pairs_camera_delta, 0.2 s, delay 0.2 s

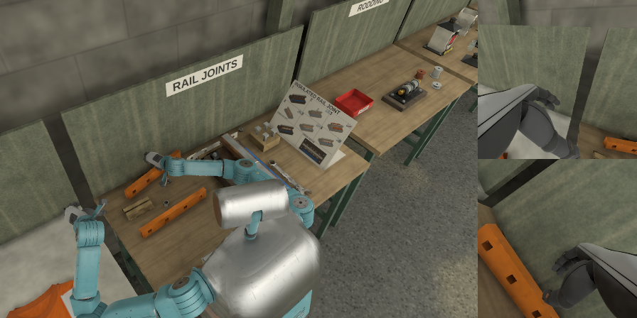R -389 26 1584, -24 26 94, -76 -64 -1, 40, tips 15 19 124, 23 74 125, 7 75 125. L -509 172 1178, 6 -3 100, 98 18 -6, 83, tips 15 3 125, 24 -95 126, 6 -96 125. Base. Camera 1329, 8 -67 -74

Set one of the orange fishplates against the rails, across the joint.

R: position x=-2 y=+7 z=+12 rotation rx=-0.4 ry=-0.4 rz=+0.2 grip=+1 thumb thumb_x=+0 thumb_y=+0 thumb_z=+0 index index_x=+0 index_y=+0 index_z=+0 middle middle_x=+0 middle_y=+0 middle_z=+0 | L: position x=+0 y=+0 z=+0 grip=-1 thumb thumb_x=+0 thumb_y=-1 thumb_z=+0 index index_x=+0 index_y=+0 index_z=+0 middle middle_x=+0 middle_y=+0 middle_z=+0 | base forward=+0 left=+0 turn_left=+0.0
